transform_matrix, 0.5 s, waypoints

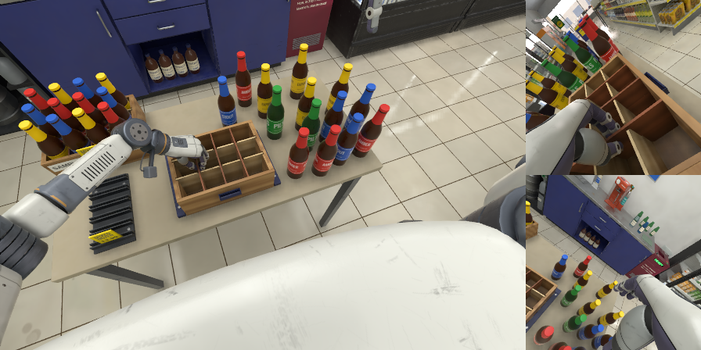R 489 -330 522, 0 0 -100, 100 0 0, 96, tips 15 -12 123, 21 106 124, 4 106 125, -13 107 122, -28 104 102. L 559 30 92, 3 -5 -100, 1 100 -5, 0, tips 15 -40 125, 24 -55 126, 7 -55 126, -10 -43 56, -22 -42 51. Base. Head -20 61. Camera 112 -23 745, 46 -17 -87, -35 -94 0
right matrix: 0.000 1.000 0.000 0.489 1.000 0.000 0.000 -0.330 0.000 0.000 -1.000 0.522; gripper: 0.096; thumb: 0.015 -0.012 0.123; index: 0.021 0.106 0.124; middle: 0.004 0.106 0.125; ring: -0.013 0.107 0.122; little: -0.028 0.104 0.102
left matrix: -1.000 0.012 0.026 0.559 0.011 0.999 -0.047 0.030 -0.027 -0.047 -0.999 0.092; gripper: 0.000; thumb: 0.015 -0.040 0.125; index: 0.024 -0.055 0.126; middle: 0.007 -0.055 0.126; ring: -0.010 -0.043 0.056; little: -0.022 -0.042 0.051
base: 0.000 0.000 0.000
head: -0.355 1.056

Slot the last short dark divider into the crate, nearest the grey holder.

left matrix: -1.000 0.012 0.027 0.559 0.010 0.999 -0.046 0.030 -0.028 -0.046 -0.999 0.091; gripper: 0.012; thumb: 0.015 -0.034 0.125; index: 0.023 -0.060 0.126; middle: 0.007 -0.060 0.126; ring: -0.010 -0.041 0.062; little: -0.021 -0.040 0.055
